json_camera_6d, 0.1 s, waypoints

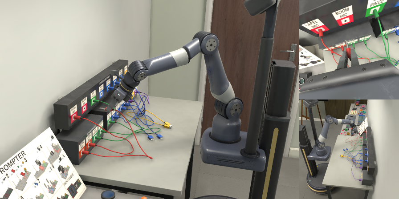R -178 37 1490, -58 71 40, 23 -32 92, 12. Base. Camera 758, 3 -94 -34
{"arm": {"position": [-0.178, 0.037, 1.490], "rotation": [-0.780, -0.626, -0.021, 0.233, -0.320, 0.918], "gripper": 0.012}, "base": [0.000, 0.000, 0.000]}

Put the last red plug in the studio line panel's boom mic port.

{"arm": {"position": [-0.215, 0.033, 1.512], "rotation": [-0.776, -0.630, -0.018, 0.239, -0.322, 0.916], "gripper": 0.000}, "base": [0.000, 0.000, 0.000]}
